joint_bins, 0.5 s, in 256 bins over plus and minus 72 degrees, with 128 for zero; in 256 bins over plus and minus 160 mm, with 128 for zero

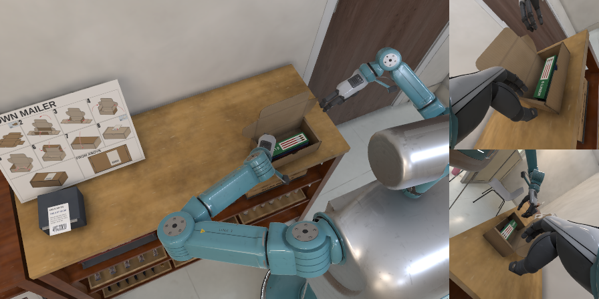R joints 53 38 -28 95 96 -85 -63, 504 -165 946, 15 26 -95, -13 96 24, 62, tips 15 8 124, 21 86 125, 4 86 126. L joints 68 57 -77 135 33 -56 46, 445 122 897, 20 -9 -98, -76 62 -21, 44, tips 15 -17 124, 21 -76 125, 4 -76 125. Torso joints 265. Base. Camera -40 516 1964, 45 -23 -87, -40 -91 3

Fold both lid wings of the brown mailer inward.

145 112 124 91 140 105 79 166 128 128 128 128 128 128 128 128 128 153 148 103 111 209 178 21 119 128 128 128 128 128 128 128 128 128 128 128 128 128
